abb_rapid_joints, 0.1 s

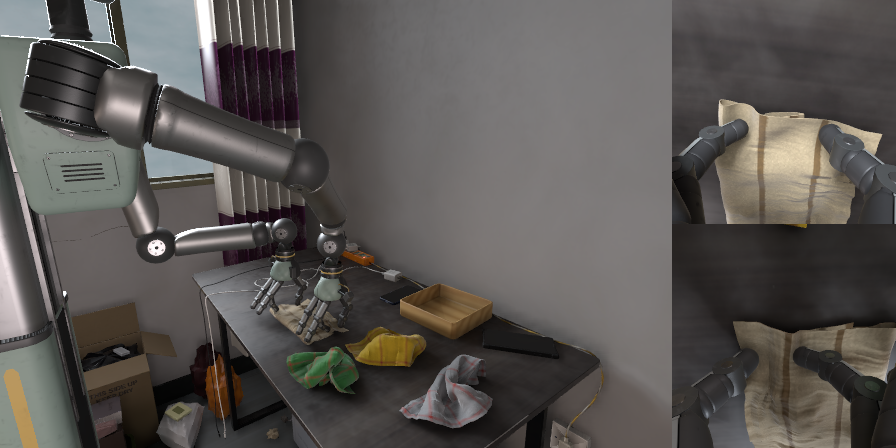R joints 71 4 -113 58 -61 -2 -42, 533 -41 748, -4 0 -100, -99 -15 4, 26, tips 0 -29 144, 23 92 138, 0 15 144, -23 90 139. L joints 5 -5 -1 89 -34 -98 -137, 471 152 749, -4 -1 -100, 99 14 -4, 56, tips 0 37 145, 23 -102 129, 0 -36 147, -23 -103 129. Torso joints 812. Base. Camera 146 -873 1255, 43 87 -23, 89 -45 -4
T_ROB_R: MoveAbsJ [71.1,4.3,-112.8,58.5,-61.3,-2.3,-41.5], vmax, fine, tool0;
T_ROB_R: g_MoveTo 26.3;
T_ROB_R: Set_thumb [0.0,-29.3,143.9];
T_ROB_R: Set_index [23.0,91.8,138.1];
T_ROB_R: Set_middle [0.0,14.7,143.7];
T_ROB_R: Set_ring [-23.0,90.3,138.7];
T_ROB_L: MoveAbsJ [5.2,-5.1,-0.5,88.9,-34.0,-97.7,-136.8], vmax, fine, tool0;
T_ROB_L: g_MoveTo 55.7;
T_ROB_L: Set_thumb [0.0,37.3,145.0];
T_ROB_L: Set_index [23.0,-102.4,129.2];
T_ROB_L: Set_middle [0.0,-36.1,146.5];
T_ROB_L: Set_ring [-23.0,-102.5,129.1];
Set_torso [811.6];
Set_base [0.0,0.0,0.0];

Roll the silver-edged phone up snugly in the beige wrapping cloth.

T_ROB_R: MoveAbsJ [71.1,4.2,-112.8,58.2,-61.5,-1.9,-41.7], vmax, fine, tool0;
T_ROB_R: g_MoveTo 26.4;
T_ROB_R: Set_thumb [0.0,-28.5,144.4];
T_ROB_R: Set_index [23.0,92.0,137.5];
T_ROB_R: Set_middle [0.0,17.9,145.2];
T_ROB_R: Set_ring [-23.0,89.6,138.9];
T_ROB_L: MoveAbsJ [5.5,-5.3,-0.2,88.4,-34.0,-98.0,-137.0], vmax, fine, tool0;
T_ROB_L: g_MoveTo 58.8;
T_ROB_L: Set_thumb [0.0,41.3,145.1];
T_ROB_L: Set_index [23.0,-102.4,129.3];
T_ROB_L: Set_middle [0.0,-36.7,146.8];
T_ROB_L: Set_ring [-23.0,-102.8,128.9];
Set_base [-0.2,0.0,0.0];
